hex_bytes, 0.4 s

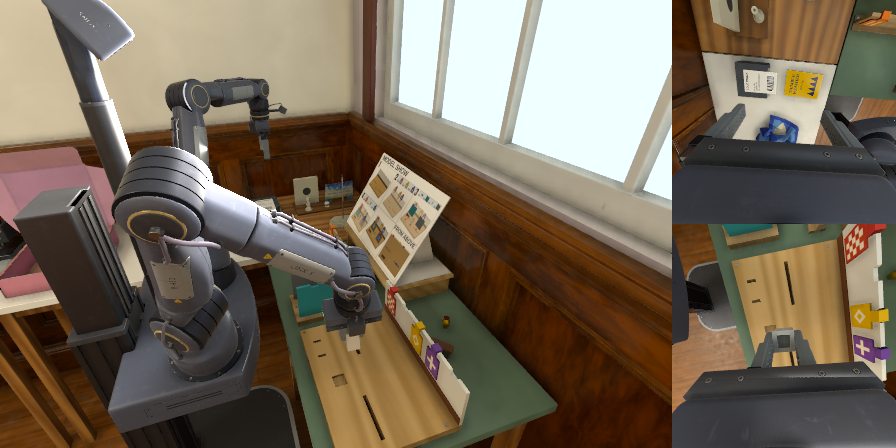R 16 573 536, -1 95 30, 98 -5 19, 28. L -286 396 1291, 0 100 0, 31 0 -95, 110. Base. Camera 719, -2 49 87, 100 3 0

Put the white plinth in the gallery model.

6D9687B388388006EBC7F800800800800800800000800800800
